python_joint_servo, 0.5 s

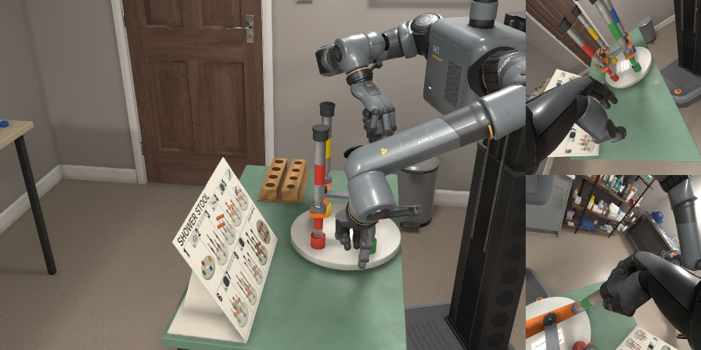R joints 65 33 -51 125 90 -75 -12, 350 123 373, 1 2 -100, -35 94 1, 30, tips 16 22 123, 26 70 124, 6 69 124, -14 43 56. L joints 78 92 -98 92 145 -65 -96, 479 401 233, 0 0 -100, -1 100 0, 49, tips 17 -14 123, 27 -80 125, 6 -80 124, -13 -40 67. Torso joints 718. Base. Camera 800 1314 916, -12 -88 -46, -99 15 -3
right.servo_j([1.137, 0.569, -0.895, 2.175, 1.567, -1.305, -0.217])
right.gripper.move(0.030)
right.move_thumb(0.016, 0.022, 0.123)
right.move_index(0.026, 0.070, 0.124)
right.move_middle(0.006, 0.069, 0.124)
right.move_ring(-0.014, 0.043, 0.056)
left.servo_j([1.362, 1.614, -1.710, 1.599, 2.525, -1.135, -1.679])
left.gripper.move(0.049)
left.move_thumb(0.017, -0.014, 0.123)
left.move_index(0.027, -0.080, 0.125)
left.move_middle(0.006, -0.080, 0.124)
left.move_ring(-0.013, -0.040, 0.067)
torso.move(0.718)
base.move(0.000, 0.000, 0.000)

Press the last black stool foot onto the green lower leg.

right.servo_j([1.136, 0.570, -0.895, 2.175, 1.572, -1.311, -0.215])
right.gripper.move(0.016)
right.move_thumb(0.021, 0.059, 0.110)
right.move_index(0.024, 0.050, 0.118)
right.move_middle(0.006, 0.051, 0.117)
right.move_ring(-0.013, 0.043, 0.056)
left.servo_j([1.364, 1.615, -1.709, 1.599, 2.524, -1.137, -1.676])
left.move_ring(-0.013, -0.040, 0.066)
torso.move(0.717)
